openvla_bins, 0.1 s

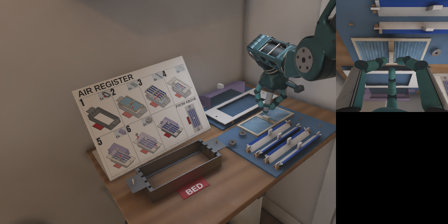R 367 -20 869, 4 80 60, -100 8 -4, 25, tips 0 -21 152, 18 10 152, -18 11 152. Base. Camera 525, -12 -86 -49

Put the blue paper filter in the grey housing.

128 128 128 128 128 128 44 128 128 128 128 128 128 128 128 128 128 128 128
